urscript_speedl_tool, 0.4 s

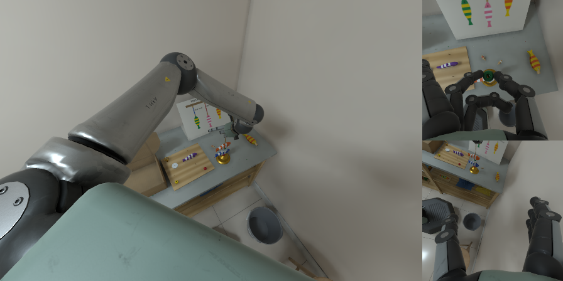R 567 339 75, -34 65 68, 66 -35 66, 126, tips 0 -75 145, 23 74 147, 0 74 147, -23 74 147. L 94 598 535, -16 81 57, 97 2 24, 17, tips 0 11 145, 23 -104 128, 0 -24 147, -23 22 98. Base. Head 23 52. Camera 888, 0 78 62, 100 0 0

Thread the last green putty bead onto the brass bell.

speedl(in_tool([0.000, 0.000, 0.000, 0.00, 0.00, 0.00]), a=5) # right
rq_move(0) # right
set_thumb([0.000, 0.000, 0.000]) # right
set_index([0.000, 0.000, 0.000]) # right
set_middle([0.000, 0.000, 0.000]) # right
set_ring([0.000, 0.000, 0.000]) # right
speedl(in_tool([-0.050, 0.003, 0.069, 0.00, 0.00, 0.00]), a=5) # left
rq_move(250) # left
set_thumb([0.000, 0.000, 0.000]) # left
set_index([0.000, 0.000, 0.000]) # left
set_middle([0.000, 0.000, 0.000]) # left
set_ring([0.000, 0.000, 0.000]) # left
set_base([0.000, 0.000, 0.000])
set_head([0.00, 0.00])
